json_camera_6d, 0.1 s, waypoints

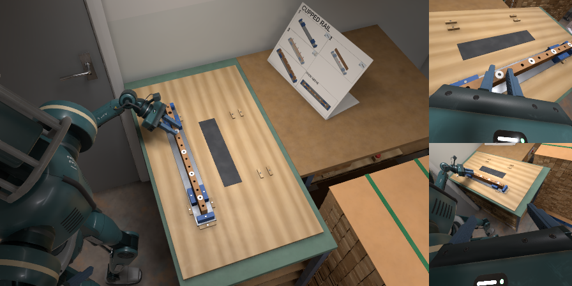R -231 315 840, 37 -22 90, 88 39 -27, 110. L -150 -54 1460, 80 52 31, -29 78 -55, 25. Base. Camera 1248, 0 -58 -82
{"right": {"position": [-0.231, 0.315, 0.840], "rotation": [0.293, -0.894, -0.338, 0.879, 0.391, -0.272], "gripper": 0.110}, "left": {"position": [-0.150, -0.054, 1.460], "rotation": [0.528, -0.348, -0.775, -0.291, 0.783, -0.550], "gripper": 0.025}, "base": [0.000, 0.000, 0.000]}

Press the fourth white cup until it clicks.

{"right": {"position": [-0.231, 0.315, 0.840], "rotation": [0.293, -0.894, -0.338, 0.879, 0.391, -0.272], "gripper": 0.110}, "left": {"position": [-0.151, -0.059, 1.453], "rotation": [0.529, -0.348, -0.774, -0.291, 0.783, -0.550], "gripper": 0.025}, "base": [0.000, -0.001, 0.000]}
